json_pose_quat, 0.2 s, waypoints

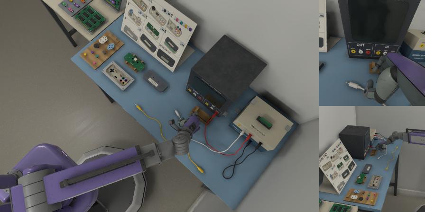R 642 -194 47, 21 49 -85, 93 -37 1, 9, tips 17 28 104, 18 68 105, 6 36 87, -9 31 79, -18 33 70. Base. Camera 370 -277 1056, 22 21 -95, 64 -77 -2
{"arm": {"position": [0.642, -0.194, 0.047], "rotation": [0.151, -0.796, -0.538, -0.233], "gripper": 0.009, "thumb": [0.017, 0.028, 0.104], "index": [0.018, 0.068, 0.105], "middle": [0.006, 0.036, 0.087], "ring": [-0.009, 0.031, 0.079], "little": [-0.018, 0.033, 0.070]}, "base": [0.000, 0.000, 0.000]}

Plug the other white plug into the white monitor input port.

{"arm": {"position": [0.634, -0.186, 0.044], "rotation": [0.189, -0.789, -0.553, -0.189], "ring": [-0.009, 0.031, 0.078]}}
